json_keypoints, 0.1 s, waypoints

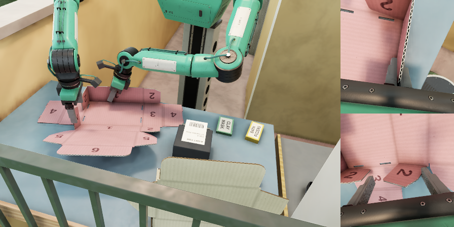R 723 -144 860, -10 -7 -99, 86 49 -12, 93. L 540 -139 802, 20 -36 -91, -88 -48 0, 3. Base. Camera 1261 471 1461, -71 -32 -62, -45 89 6
{"right": {"points": [735.5, -135.3, 979.3, 674.6, -171.9, 867.3, 772.0, -116.5, 853.2]}, "left": {"points": [516.1, -95.8, 912.0, 529.6, -144.2, 802.5, 549.6, -133.3, 802.5]}, "base": [0.0, 0.0, 0.000]}

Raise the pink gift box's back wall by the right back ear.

{"right": {"points": [710.6, -151.3, 986.8, 657.4, -182.9, 871.6, 747.5, -131.7, 862.9]}, "left": {"points": [516.8, -95.1, 894.5, 532.1, -142.8, 785.0, 549.4, -132.9, 784.9]}, "base": [-0.2, 0.0, 0.000]}
